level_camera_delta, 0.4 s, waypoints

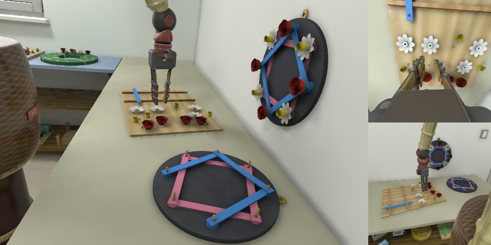R -64 299 840, 1 100 -1, 92 0 40, 28. Base. Camera 1161, 4 42 90, 100 -10 0

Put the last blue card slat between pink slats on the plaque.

R411500627501508501500
